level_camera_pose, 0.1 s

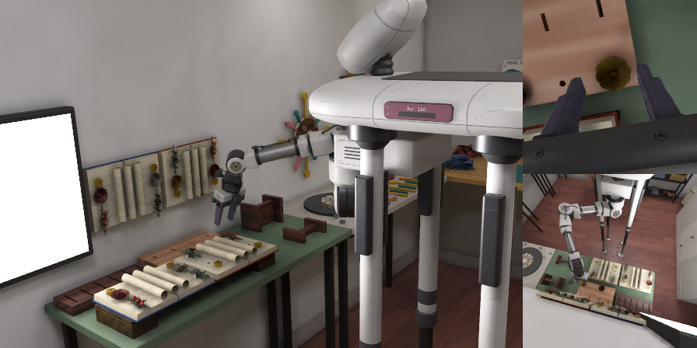R -158 613 1801, -26 94 22, 65 0 76, 54. Base. Camera 723, -1 25 97, 100 5 0
R461653700474594522565500576054 B500500500

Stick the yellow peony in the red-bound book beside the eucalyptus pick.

R461655700474594522565500576054
